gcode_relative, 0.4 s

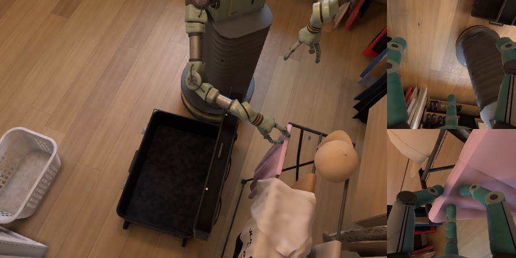R 724 -63 828, 65 64 -41, -30 -28 -91, 32, tips 0 -23 147, 21 12 147, -22 12 147. L 448 121 1044, 0 0 -100, 0 -100 0, 142, tips 0 82 147, 71 -41 147, -71 -41 147. Camera 1052 -716 2157, -37 19 -91, 41 91 2

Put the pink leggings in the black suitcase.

T1 G91 G1 X0.0 Y0.1 Z0.0 A0.0 B0.0 C0.0 S9.4
T1 M100 (thumb) 0.0 1.3 -0.1
T1 M100 (index) -6.0 -2.8 0.4
T1 M100 (middle) 5.7 -2.4 0.2
